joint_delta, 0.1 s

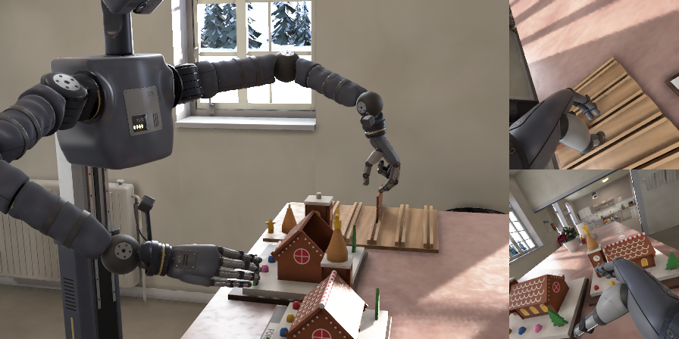R joints 56 70 -92 96 -143 -22 -86, 533 -234 1024, 13 89 -44, 98 -4 20, 96, tips 15 -12 123, 21 106 124, 4 106 125, -13 107 122, -28 104 102. L joints 104 57 -124 77 95 -59 35, 573 425 1044, -37 -12 -92, -88 -26 39, 30, tips 15 -25 124, 23 -69 125, 6 -69 125, -10 -40 66, -21 -39 60. Torso joints 823. Base. Camera 1211 -1238 1480, -51 83 -22, 85 52 -2

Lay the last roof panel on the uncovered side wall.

R496498501497502498496500i500500500r500500500 L471600540545398568491501t500500500i500500500r500500500l501500500 T503 B500500500
